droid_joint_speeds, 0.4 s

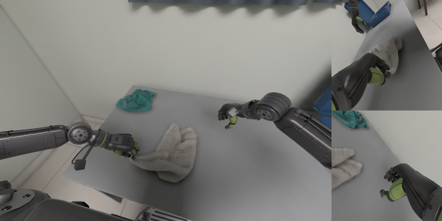R joints 60 49 -56 112 55 -75 33, 504 -169 905, 0 1 -100, 93 38 0, 36, tips 15 22 124, 21 73 125, 4 73 125, -12 73 122, -28 75 109. L joints 37 87 -65 132 100 -32 -44, 295 218 822, 4 -13 -99, -33 93 -14, 0, tips 15 -45 122, 22 -57 126, 4 -56 124, -13 -53 122, -28 -55 109. Torso joints 367. Base. Head 13 45. Camera 101 18 1338, 69 15 -71, 22 -98 0

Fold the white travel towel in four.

[0.01, -0.17, -0.06, -0.08, -0.05, 0.01, -0.06, 0.62, 0.000, 0.000, 0.000, -0.001, -0.004, 0.000, -0.003, -0.002, 0.000, 0.000, 0.000, 0.000, 0.000, 0.000, 0.000, -0.03, 0.02, -0.02, -0.04, 0.08, 0.03, -0.13, 0.76, -0.002, 0.043, 0.009, 0.001, -0.028, 0.005, 0.000, -0.022, 0.002, 0.001, -0.022, 0.000, 0.002, -0.023, 0.000, 0.000, 0.000, 0.000, 0.000, 0.00, 0.00]
